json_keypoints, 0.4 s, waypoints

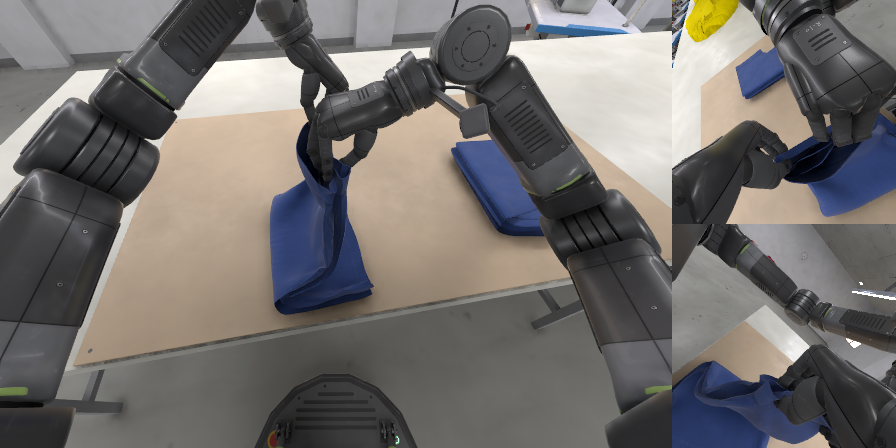R 441 12 211, 3 31 -95, -17 94 30, 0, tips 13 33 123, 21 46 124, 3 46 125, -13 48 121, -28 49 109. L 554 34 210, -13 23 -96, -17 95 26, 0, tips 16 -49 121, 21 -60 125, 4 -58 124, -13 -57 121, -27 -59 110. Base. Head 0 45. Camera 143 -1 471, 60 0 -80, 0 -100 0
{"right": {"points": [436.7, -25.7, 324.9, 442.5, 2.7, 208.0, 439.1, 21.4, 214.1], "thumb": [13.0, 32.6, 123.2], "index": [21.0, 46.0, 124.2], "middle": [3.2, 46.2, 125.3], "ring": [-12.8, 47.8, 121.4], "little": [-27.6, 48.8, 109.3]}, "left": {"points": [569.8, 5.4, 326.0, 552.3, 43.1, 213.0, 555.7, 24.1, 207.9], "thumb": [15.8, -48.9, 121.2], "index": [20.5, -60.3, 125.0], "middle": [3.8, -58.3, 123.6], "ring": [-12.6, -56.6, 121.5], "little": [-27.3, -58.7, 109.5]}, "base": [0.0, 0.0, 0.000], "head": [-0.002, 0.784]}

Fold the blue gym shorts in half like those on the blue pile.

{"right": {"points": [443.9, -63.9, 281.0, 446.8, -22.2, 168.1, 443.8, -4.2, 176.4], "thumb": [18.3, 62.8, 110.3], "index": [18.6, 30.5, 116.0], "middle": [4.9, 38.4, 120.3], "ring": [-12.7, 48.2, 121.6], "little": [-27.7, 49.0, 109.3]}, "left": {"points": [576.6, -29.8, 282.8, 557.0, 18.0, 174.0, 560.3, -0.5, 167.2], "thumb": [18.9, -70.0, 109.3], "index": [20.0, -44.7, 119.3], "middle": [4.1, -53.9, 121.7], "ring": [-12.5, -57.3, 121.7], "little": [-27.6, -59.4, 109.5]}, "base": [0.0, 0.1, 0.000]}
